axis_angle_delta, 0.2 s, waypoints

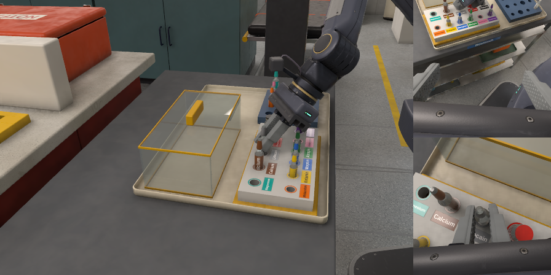R 572 -13 872, 62 7 -78, 10 -99 0, 17. L 273 218 1081, 43 -61 -66, -77 -63 7, 110. Camera 745 650 1287, -7 -86 -51, -99 11 -4

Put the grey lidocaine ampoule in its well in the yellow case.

right position: 0.0 0.0 -0.1; rotation: 0.51 -0.81 -0.29 0.1; gripper: 2.9
left position: 0.0 0.0 0.0; rotation: 0.48 -0.88 -0.06 0.1
